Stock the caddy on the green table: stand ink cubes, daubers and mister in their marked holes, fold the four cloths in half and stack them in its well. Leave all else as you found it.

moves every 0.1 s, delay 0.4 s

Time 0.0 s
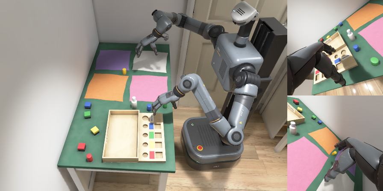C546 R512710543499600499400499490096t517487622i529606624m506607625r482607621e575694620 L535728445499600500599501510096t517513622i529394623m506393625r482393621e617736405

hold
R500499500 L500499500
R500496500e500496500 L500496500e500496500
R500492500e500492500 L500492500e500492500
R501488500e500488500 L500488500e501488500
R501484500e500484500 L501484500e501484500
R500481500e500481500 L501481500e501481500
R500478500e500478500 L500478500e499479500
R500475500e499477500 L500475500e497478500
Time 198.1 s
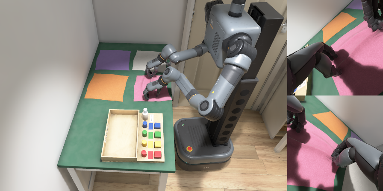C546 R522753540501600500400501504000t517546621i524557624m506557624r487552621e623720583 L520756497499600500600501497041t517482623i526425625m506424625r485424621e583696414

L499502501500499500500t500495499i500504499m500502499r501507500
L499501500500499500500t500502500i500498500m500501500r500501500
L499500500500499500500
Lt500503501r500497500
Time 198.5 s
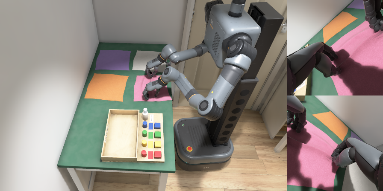C546 R522753540501600500400501504000t517546621i524557624m506557624r487552621e623720583 L519756497499600500600501499033t517477623i526429625m506427625r485427621e583696415

hold
L500501500
hold
Lt500499500
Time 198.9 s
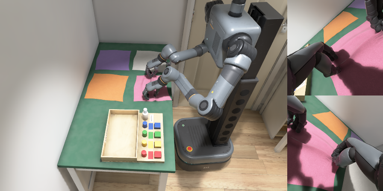C546 R522753540501600500400501504000t517546621i524557624m506557624r487552621e623720583 L519756497499600500600501500031t517477623i526430624m506429624r485430621e583697415

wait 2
L500501500
L500502500
L500503500
L500504500
hold
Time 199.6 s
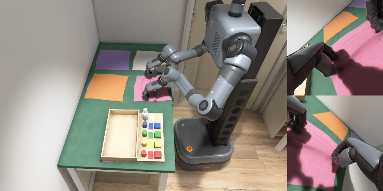C546 R522753540501600500400501504000t517546621i524557624m506557624r487552621e623720583 L519757497499600500600501501033t517478624i526429624m506429624r485429621e583697415

hold
hold
Lt501499500
hold
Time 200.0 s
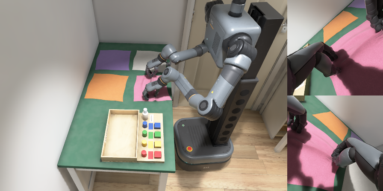C546 R522753540501600500400501504000t517546621i524557624m506557624r487552621e623720583 L519757497499600500600501500033t516478624i526429624m506429624r485429621e583697416

R499500500
hold
Li500500501
hold
L500504499500500499500
L500504499500500498500
L500504500499500497500
L500504500499500497500i500499500
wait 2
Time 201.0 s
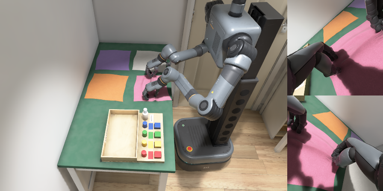C546 R522753540501600500400501504000t517546621i524557624m506557624r487552621e623720583 L519757497499600500600501501032t517478624i526430625m506429624r485429621e583697415

Li500498500
hold
Li500498500
hold
Li500498501
L501503499
Lt500498500i500500501m500502501r500502500
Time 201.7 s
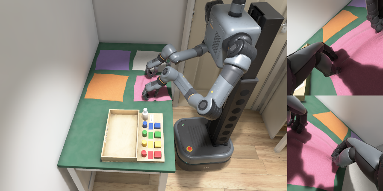C546 R522753540501600500400501504000t517546621i524557624m506557624r487552621e623720583 L518757497501600500600499500032t517477624i526430625m506429624r485429621e582697416

L502504499t500493499i500502500m500501500r501506500
L503504500500500498500t501486497i499507498m500504499
Lt502478494i499512497m500507498r500505500
L504504500t502477492i499516496m500508498
L505504499500500498500t502479492i499516496m500508498r500502500
Lt501489496i499510497r500503500
L503504499t500494498i499508498m500503500r500504500
Lt500499500i499507499r500504500
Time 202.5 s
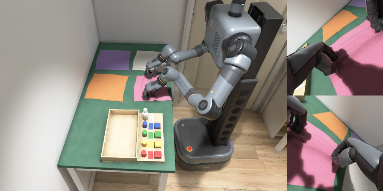C546 R521753540501600500400501504000t517546621i524557624m506557624r487552621e623720583 L519757497502600500600498500015t518464621i525433624m506433624r486435621e582697416

Lt500502501i500505499m500501500r500503500
Lt499504502i500503500m500500501r500502500
Lt499505502i500502500r500502500
Lt499506502i500501500m500499501
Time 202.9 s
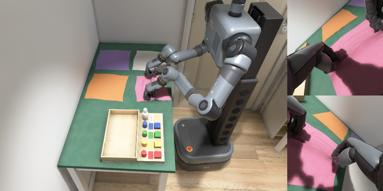C546 R522753540501600500400501504000t517546621i524557624m506557624r487552621e623720583 L519757497503600501600497500001t518456619i525438623m506438623r486437621e583697416

hold
Lt500504501i500501500r500501500
Lt500503501
L500500500500500500500t500503501i500500501
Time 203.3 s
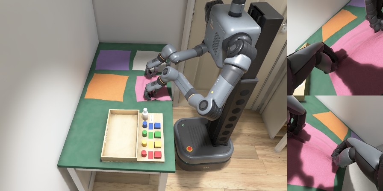C546 R522753540501600500400501504000t517546621i524557624m506557624r487552621e623720583 L519757497502600501600498500006t518460621i525438624m506438624r486442621e583697416

L501501500
L502502499499500500500
L503500499t500502500i500499500m500499500r500498500
L502499499499500500500t500504501i500498500m500498501r500495500
L501496500t500507501i500495500m500495501r499491500
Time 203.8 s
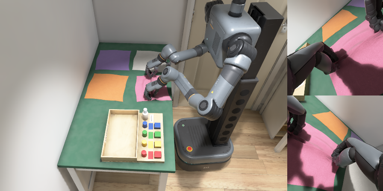C546 R522753540501600500400501504000t517546621i524557624m506557624r487552621e623720583 L519757498502600501600498501011t517466623i525438625m506438624r487443621e583697415

L500493500t500504500i500498500m500498500r499494500
L501494500t500507500i501495500m500494500r499492500
L503495500499500501500t500501500i500499500m500499500r500498500
L505497499t500506500i501494500m500494500r499494500
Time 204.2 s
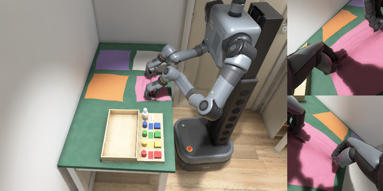C546 R522753540501600500400501504000t517546621i524557624m506557624r487552621e623720583 L520757497502600500600498501014t517468623i525437625m506437624r486441621e583697415

L506499499t500502500i500498500m500499500r500498500
L506500499t500505500i500495500m500495500r500495500
L505499499t500502500i500499500m500499500r500499500
L504500500t500504500i500497500m500497500r500497500
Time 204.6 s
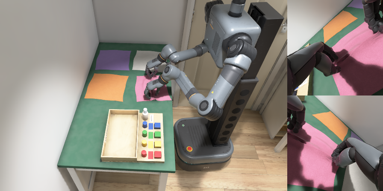C546 R521753540501600500400501504000t517546621i524557624m506557624r487552621e623720583 L521754497501600499600499500026t517474624i525432625m506432625r486432621e583697415

L503500500m500498500r500498500
Lt500502500
hold
hold
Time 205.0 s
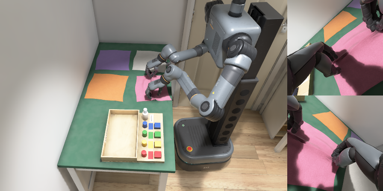C546 R522753540501600500400501504000t517546621i524557624m506557624r487552621e623720583 L523754497501600499600499500034t517478624i526428625m506428625r485428621e585697414

hold
L500500500501500499500t500498500i500501500m500501500r500501500
L499500500501500498500t500499500
L498500500500500497500t500497500i500503500m500503500r500503500
L498500500500499496500t500496499m500501499r501506500
L498501500501499496500t500498500m500502500r500502500
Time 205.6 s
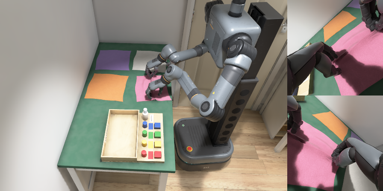C546 R522753540501600500400501504000t517546621i524557624m506557624r487552621e623720583 L524754497501600499600499500038t517480624i526426625m506426625r485426621e585697414

L497502500501500497500t500497500i500502500m500501500r500505500
L496502500500500498500t500501500i500501500r500498500
L497502500500500498500t500501500
L497503501t500501500i500499500
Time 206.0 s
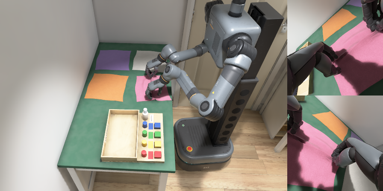C546 R521753540501600500400501504000t517546621i524557624m506557624r487552621e623720583 L523754497506600500600494501032t517477623i526429625m506428624r485430621e584697414

L497503501r500499500
L498503500
L499502500
hold
